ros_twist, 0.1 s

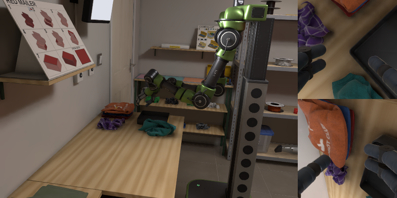R 612 -172 131, 63 30 -72, -71 -15 -69, 46, tips 0 -32 145, 12 31 146, -12 31 146. L 584 43 150, 51 -15 -85, -69 -66 -30, 59, tips 0 38 145, 12 -37 147, -12 -38 147. Base. Camera 251 1793 678, 16 -95 -27, -98 -18 4

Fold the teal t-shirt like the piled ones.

right_twist: {linear: {x: 0.000, y: 0.000, z: 0.000}, angular: {x: 0.00, y: 0.00, z: 0.00}}
right_gripper: {position: 0.047}
right_thumb: {thumb_x: 0.000, thumb_y: 0.000, thumb_z: 0.000}
right_index: {index_x: 0.000, index_y: 0.000, index_z: 0.000}
right_middle: {middle_x: 0.000, middle_y: 0.000, middle_z: 0.000}
left_twist: {linear: {x: -0.026, y: 0.051, z: 0.006}, angular: {x: -0.13, y: 0.37, z: 0.45}}
left_gripper: {position: 0.059}
left_thumb: {thumb_x: 0.000, thumb_y: 0.000, thumb_z: 0.000}
left_index: {index_x: 0.000, index_y: 0.000, index_z: 0.000}
left_middle: {middle_x: 0.000, middle_y: 0.000, middle_z: 0.000}
cmd_vel: {linear: {x: 0.000, y: 0.000}, angular: {z: 0.00}}
